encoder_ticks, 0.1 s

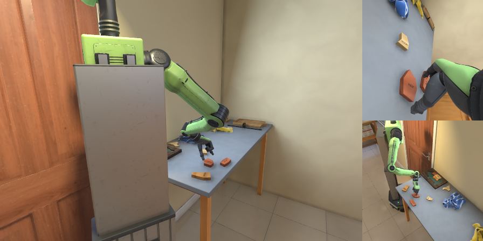R joints -28 46 99 -86 80, 212 -531 945, -39 -17 -91, 33 -94 3, 57, tips 15 -4 124, 15 93 127, 6 43 75, -10 40 66. Torso joints 927. Base. Camera -676 91 1420, 87 -43 -23, -45 -89 -2
1725,2575,3177,1074,2961,57,15,-4,124,15,93,127,6,43,75,-10,40,66,927,0,0,2048

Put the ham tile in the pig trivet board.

1755,2550,3099,1155,2958,57,15,-4,125,15,97,125,6,43,75,-10,40,66,927,0,0,2048
